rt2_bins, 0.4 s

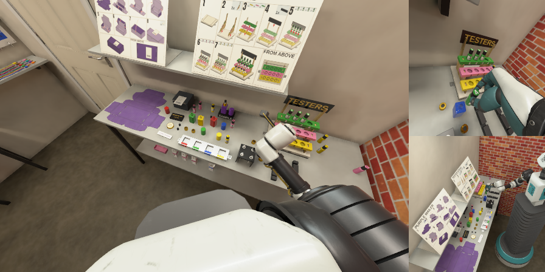R 341 -447 168, 29 -8 -95, 22 -96 15, 6, tips 15 32 124, 15 61 125, 6 45 63, -10 42 56, -22 42 51. Base. Head -14 55. Camera 55 -24 711, 56 -14 -82, -24 -97 0

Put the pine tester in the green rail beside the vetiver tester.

0 130 129 128 128 128 128 255 128 128 128 128 128 128 128 128 128 128 128 128 128 128 128 124 126 125 128 128
